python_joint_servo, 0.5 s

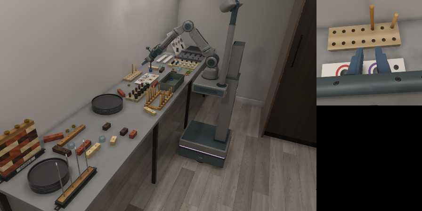R joints -2 36 12 103 -107 14 -69, 721 96 160, 71 0 -71, 0 -100 0, 22. Torso joints 520. Base. Camera -290 2146 980, 33 -80 -50, -92 -39 3
arm.servo_j([-0.029, 0.637, 0.215, 1.797, -1.870, 0.249, -1.209])
arm.gripper.move(0.022)
torso.move(0.520)
base.move(0.000, 0.000, 0.000)

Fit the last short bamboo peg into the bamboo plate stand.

arm.servo_j([0.186, 0.826, 0.361, 1.462, -1.275, 0.245, -2.019])
